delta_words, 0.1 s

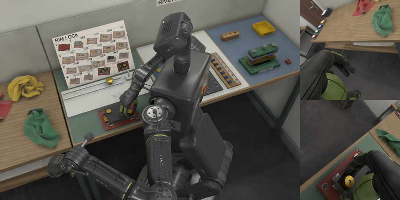R -133 1297 1024, 0 100 2, -77 1 -63, 37, tips 14 20 124, 24 71 126, 6 72 125, -10 40 63, -22 39 57. L -342 1068 557, 0 100 1, 92 0 -39, 36, tips 15 -21 125, 24 -72 126, 6 -72 126, -10 -40 66, -22 -39 60. Base. Camera 2169, -2 76 65, 100 2 0

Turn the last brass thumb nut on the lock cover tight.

R left 1 near 1 tipnear 1 ccw 25 close 4t501503500i500500500m500499500r500500501l500500501 L left 1 down 1 near 1 open 1i500500500m500500500r500500500l500500500 B500500500
